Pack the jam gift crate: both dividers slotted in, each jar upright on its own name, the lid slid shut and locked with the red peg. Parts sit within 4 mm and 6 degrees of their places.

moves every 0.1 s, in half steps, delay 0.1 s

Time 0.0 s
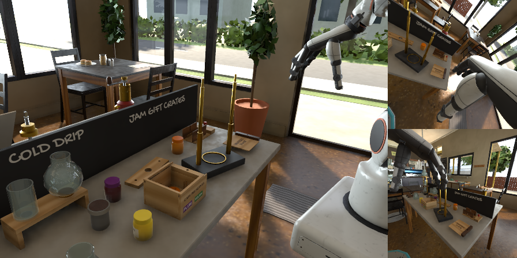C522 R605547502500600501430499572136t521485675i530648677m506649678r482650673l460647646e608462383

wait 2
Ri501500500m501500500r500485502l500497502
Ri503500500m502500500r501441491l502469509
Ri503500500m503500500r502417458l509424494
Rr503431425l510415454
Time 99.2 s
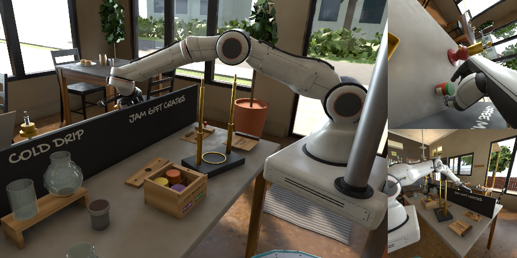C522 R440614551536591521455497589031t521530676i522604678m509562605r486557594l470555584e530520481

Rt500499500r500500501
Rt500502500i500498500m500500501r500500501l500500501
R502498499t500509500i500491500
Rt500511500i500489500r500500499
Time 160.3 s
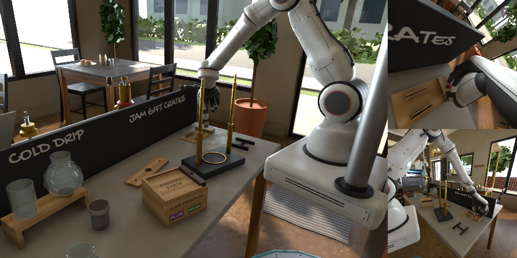C522 R517618576515599496494505600025t522543676i534590678m509590677r486557593l470555584e570481494

Rt500498501i500501501m500500501r500500501l500500501
Rt500501500i499500500m500499500
Rt500506499i499497499m500496499r500500497l500501498
Rt500503500i500495500m500495500r500500501l500500501
Rt500502501i501497501r500500501l500500501
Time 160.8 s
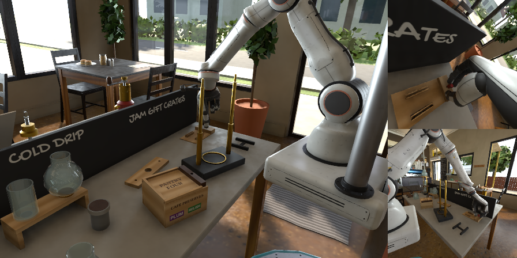C522 R517619576514599496494504600020t522546676i533589678m509588677r486557593l470556584e570482494

Rt500501501i501497501m500496501
Rt500503500i500495500m500495500
Rt500504500i500494500m500495500
Rt500504500i500494500m500495500
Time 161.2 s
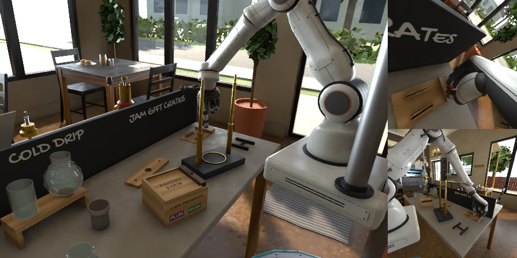C522 R517619576514599497494504600011t522550676i534583678m509581678r486557594l469556585e570482494

Rt500501499i500498499m500499499
Rt500507498i499496498m499497498r500500498l501500498
Rt501514495i498494497m499494496r500500496l501501496
Rt501517495i498492497m499493497r500500496
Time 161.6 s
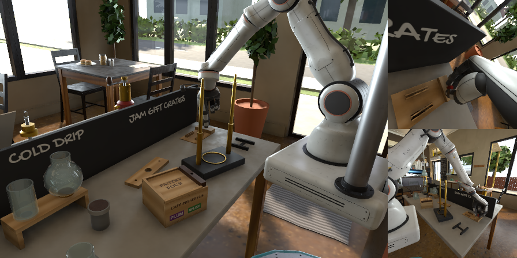C522 R517619576514599497494504600007t522551676i534580678m509579677r486557593l470556584e570482494

Rt501514495r500500496l501501496
Ri498489497m500494498r500500496l501501497
Rt501512496i497488496r500500496l501501497
Rr500501496l500501497
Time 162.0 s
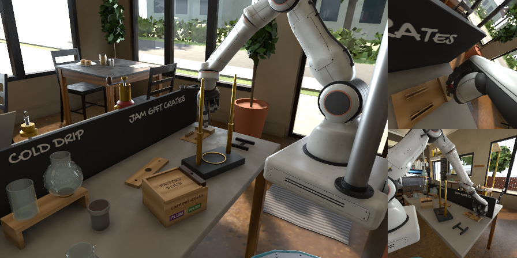C522 R517619576514599497494504600003t522555675i535581679m508577677r486557587l470557579e570482494

Rr499501496l500500497
R504496498r499501496l500501497
R504478498
R503456496r500501497l500501497
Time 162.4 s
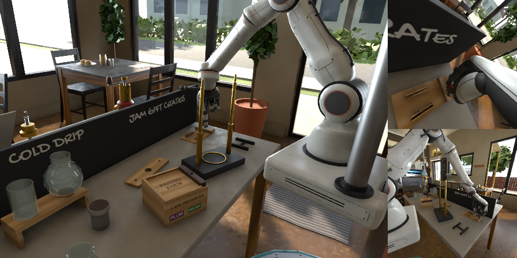C522 R517618576514599497494504600003t522554675i534581678m508576677r486558582l469558575e570481494

R493442483500504500500
R483442468500508500500t501510497i498490497m500497499r500502498l500501498
R471446450500510500500t501512496i498489496m500496498
R466450437499514498500t501513496r499502499
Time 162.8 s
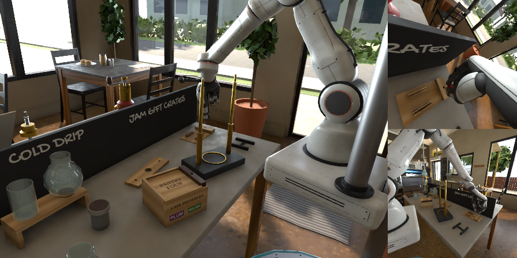C522 R514606571514599497498504600003t522554675i534581679m508576677r486560580l469559572e573476487

R459452424499516498500t501514496i497488496m500495498
R454456418497516499500
R452462412497516499500
R452468408497514499500
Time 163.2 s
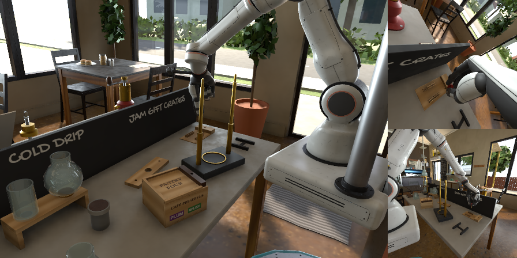C522 R505596555513599495509504599003t522554676i534581679m508576677r485561579l469560572e572474478

R452472408498512501500
R453476405497510499500
R453480405497508499500
R452484403497506499500
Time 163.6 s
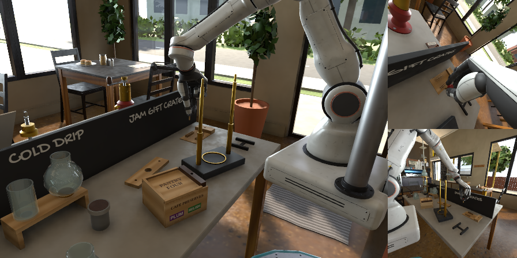C522 R496591537513599494517504598003t522554676i534581679m508576677r485561579l469560572e570474473

R455488404497504499500
R457490403498504501500
R460490401498506501500
R464492399497506499500
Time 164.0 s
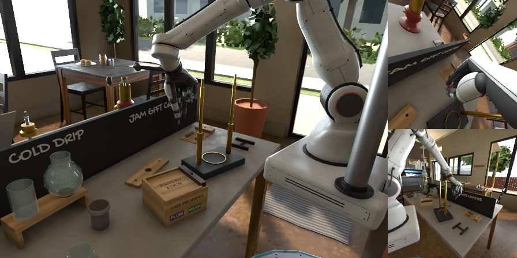C522 R484588513513599494522503598003t522554676i534581679m508576677r485561579l469560572e564476465

R472492397497508499500
R481494394498510501500i497487495m500496498
R495492394498512501500
R506494394496514500500
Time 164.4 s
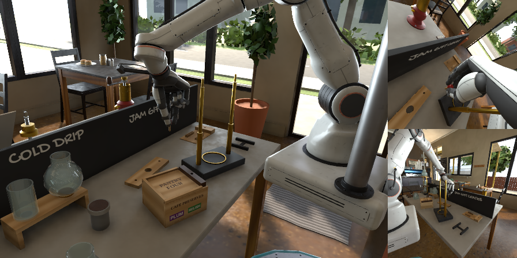C522 R479587493512599493527503596003t522554676i534580679m508576677r485561579l469560572e560477459

R518496395496516500500
R531496397497516499500
R543498399497518499500
R551498404497520499500
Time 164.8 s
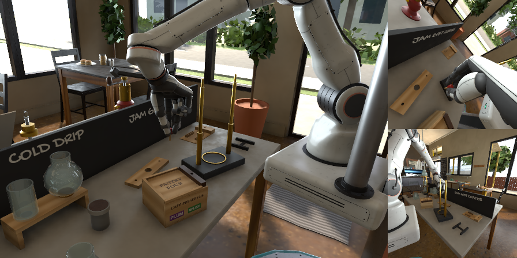C522 R483586467511599491540504592003t522554676i534580678m508576677r485561579l469560572e562477450

R555500409497522499500
R557504412497520499500
R555512416497520499500
R548520424497518499500
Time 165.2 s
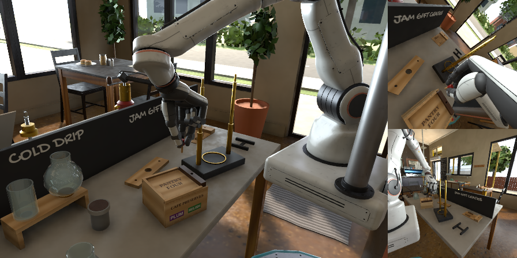C522 R495587447509599489553504585003t522554676i534580678m508576677r485561579l469560572e566475445

R532534453497512499500
R515542481
R505530497
hold
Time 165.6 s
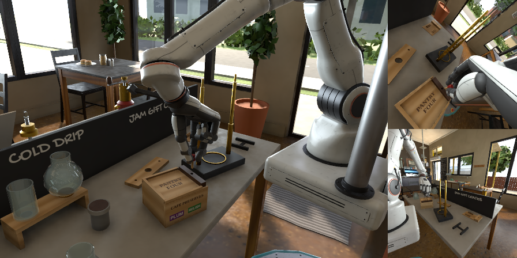C522 R500593438508599488559505580003t522554676i534580678m508576677r485561579l469560572e565476442

hold
Rt500508498i497489496m501499500
hold
Rt501509497
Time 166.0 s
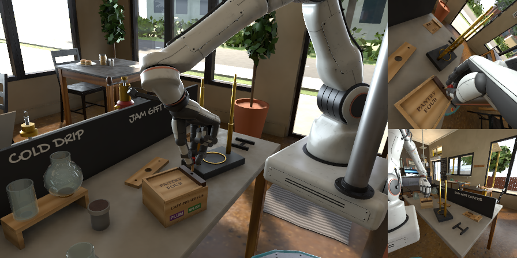C522 R500594438508599488559505580003t521553676i534580678m509577677r485561579l469560572e565476443

Ri497491497
hold
hold
hold
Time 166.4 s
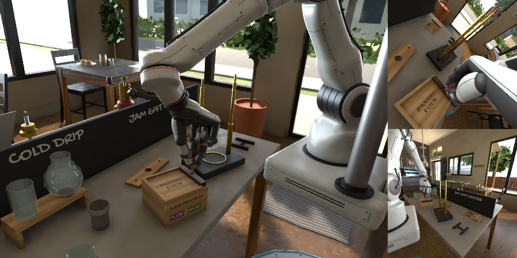C522 R500594438508599488559505580004t521553676i533580678m509577678r485561579l469560572e565476443

R501500502
hold
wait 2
R503500501504500500500
R503500501510500501500
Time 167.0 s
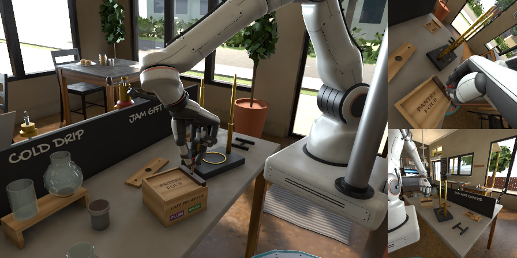C522 R500595438508599489559504580004t521553676i533580678m509577678r485561579l469560572e564476442

R501500502513500502500
R502500504513500502500
R503502501511500503500
R503502501509500504500
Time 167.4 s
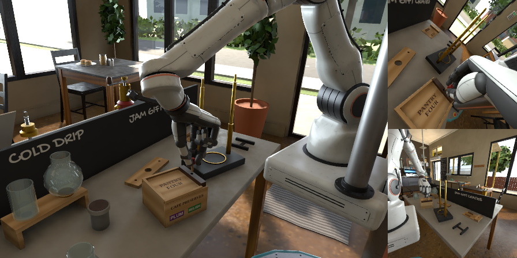C522 R500595439507600498559498580004t521553676i533580678m509577678r485561579l469560572e564477440

hold
R503498501503500501500
hold
hold
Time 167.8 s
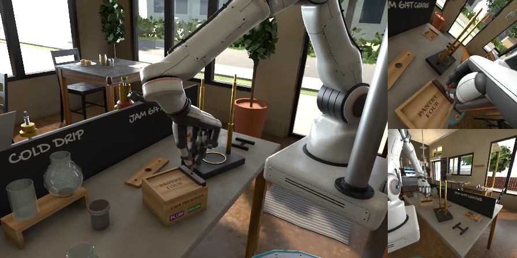C522 R500595439505600501559496580004t521553676i533580678m509577678r485561579l469560572e564477439

R501500502
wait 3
R502500499
R499502498
R499504498t503510497
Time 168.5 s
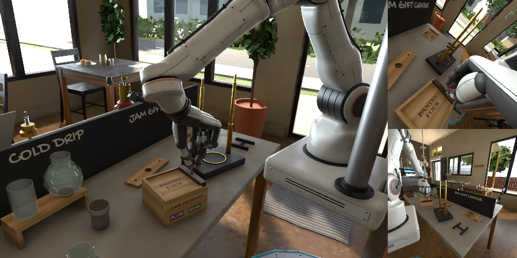C522 R500596439505600501559496580004t521553676i533580678m509577678r485561579l469560572e563477439

R502506499
R504506500
R505504502
R505504502
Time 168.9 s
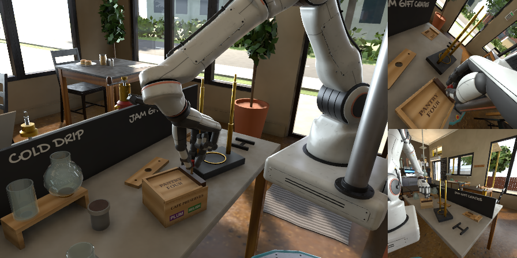C522 R500597439505600501559496580004t522553676i533580678m509577678r485561579l469560572e563478439

R503504501
R501506502
R501510502497500499500t502511497i498490496m500498499
R501498502500500500500t502513496i498489496m500497499
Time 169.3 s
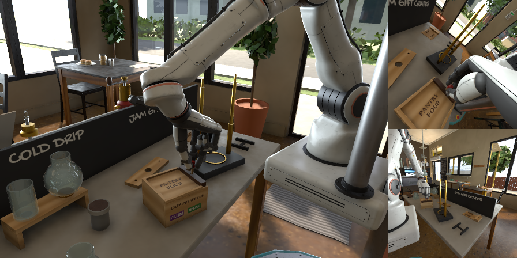C522 R500598439505600501559496580004t522553676i533580678m509577677r485561579l469560572e562478439

R503496501500500500500t502514495i498488495
hold
hold
R501498502i497489496
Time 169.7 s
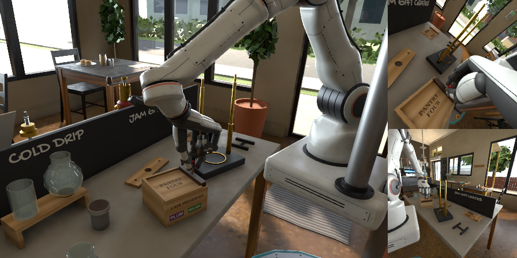C522 R500598439505600500559497580003t522553676i534579678m509577678r485561579l469560572e563478439

hold
hold
R501502502
R503504501497500499500
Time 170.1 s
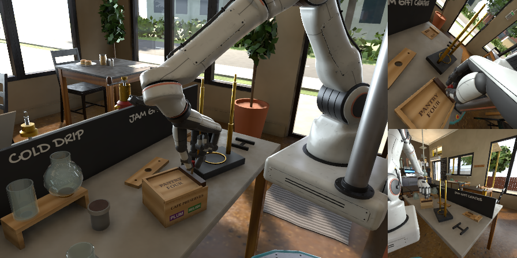C522 R500598439505600500559497580003t522553676i534579678m509577678r485561579l469560572e562478439

R503506501t503515496m500496498
R503510501498500501500
R503512501
R503514501
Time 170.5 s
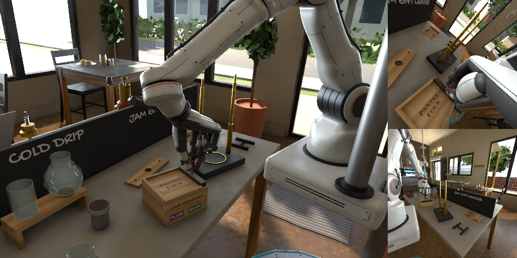C522 R500599439505600499559498580003t522553676i534579678m509576677r485561579l469560572e562478439

hold
hold
hold
R504510500
R504512500
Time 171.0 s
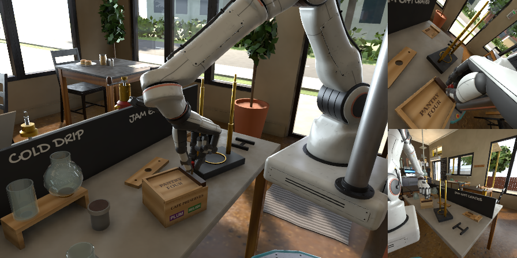C522 R500599439505600499559498580003t522553676i534579678m509576677r485561579l469560572e562478439

R504514500498500501500
R503516501
R503516501
R503516501
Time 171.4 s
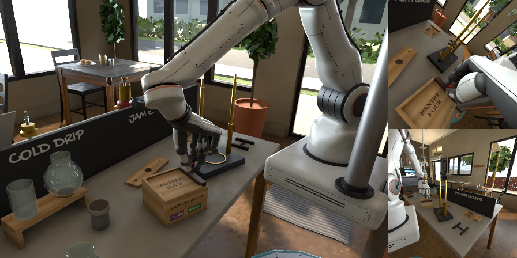C522 R500601439505600499559498580003t522553676i534579678m509576677r485561579l469560572e562479439

R504514500
hold
hold
R501498502500500500500
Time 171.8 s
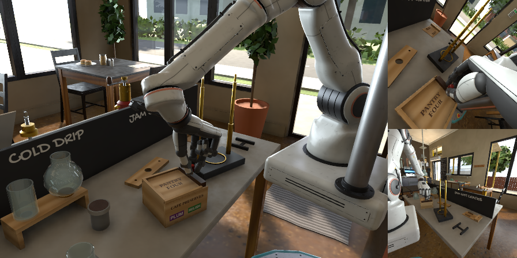C522 R500602439504600499559498580003t522553676i534579678m509576677r485561579l469560572e561479439

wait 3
Rm500498499
Rt501507498i498494498m500499500
Rt500499500i500501500m500501500
hold
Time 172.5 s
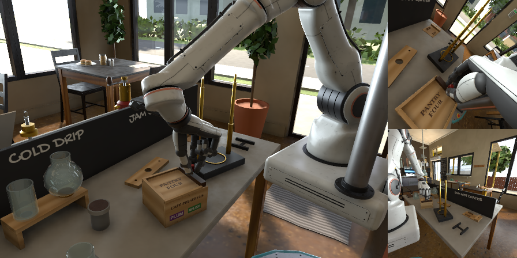C522 R500602439505600499559498580003t522553676i534580678m509577677r485561579l469560572e561479439

Rt500498500i500501500m500502500
Rt500498500i500501500m500503500
Rt500497500i500503500m500504500r501500500l499500500
Rt500494500i500507499m500510500r501497504l499499502
